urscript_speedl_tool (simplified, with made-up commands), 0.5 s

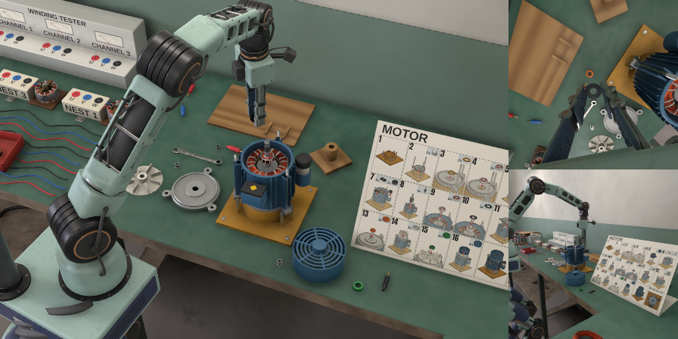R -20 1200 1321, 0 100 0, 39 0 -92, 29. Camera 1358, -2 73 69, 100 2 0

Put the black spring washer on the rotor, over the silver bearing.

speedl(in_tool([-0.043, 0.170, -0.185, 0.00, 0.00, 0.00]), a=5)
rq_move(208)
